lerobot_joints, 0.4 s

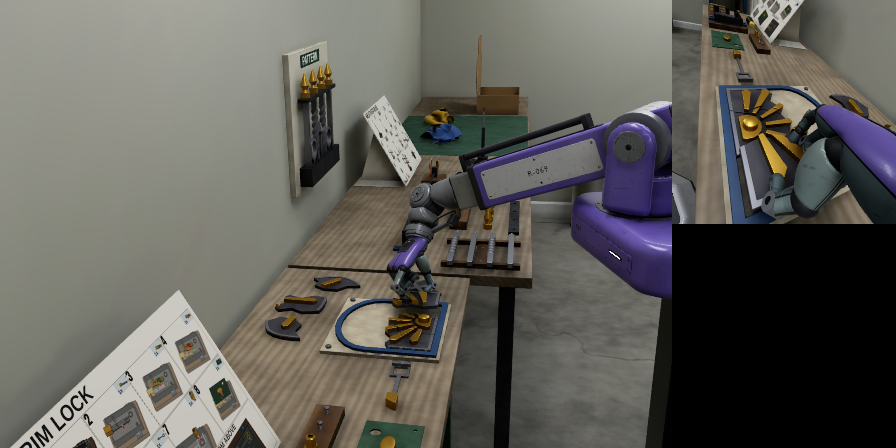R joints 48 67 38 40 -81 -81, 421 -229 42, -19 30 -93, 87 49 -2, 20, tips 17 20 107, 16 78 106, 7 33 70, -8 29 65, -17 31 57. Torso joints 686. Base. Camera 733 1225 716, -9 -94 -32, -99 11 -4
{"j1.pos": 48.1, "j2.pos": 67.4, "j3.pos": 38.3, "j4.pos": 39.9, "j5.pos": -81.4, "j6.pos": -81.4, "grip.pos": 21, "thumb_x.pos": 16.5, "thumb_y.pos": 20.5, "thumb_z.pos": 106.9, "index_x.pos": 16.2, "index_y.pos": 78.1, "index_z.pos": 105.6, "middle_x.pos": 6.5, "middle_y.pos": 32.5, "middle_z.pos": 70.2, "ring_x.pos": -8.0, "ring_y.pos": 28.7, "ring_z.pos": 64.6, "little_x.pos": -16.9, "little_y.pos": 30.8, "little_z.pos": 56.8, "t1.pos": 686.0, "forward.pos": 0.0, "left.pos": 0.0, "turn_left.pos": 0.0}

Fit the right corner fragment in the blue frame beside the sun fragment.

{"j1.pos": 48.3, "j2.pos": 66.3, "j3.pos": 39.8, "j4.pos": 40.1, "j5.pos": -80.4, "j6.pos": -81.9, "grip.pos": 5, "thumb_x.pos": 17.7, "thumb_y.pos": 39.0, "thumb_z.pos": 99.0, "index_x.pos": 19.3, "index_y.pos": 60.0, "index_z.pos": 98.5, "middle_x.pos": 6.5, "middle_y.pos": 32.6, "middle_z.pos": 70.2, "ring_x.pos": -7.7, "ring_y.pos": 29.1, "ring_z.pos": 63.6, "little_x.pos": -16.1, "little_y.pos": 30.9, "little_z.pos": 57.8, "t1.pos": 686.2, "forward.pos": 0.0, "left.pos": 0.0, "turn_left.pos": 0.0}
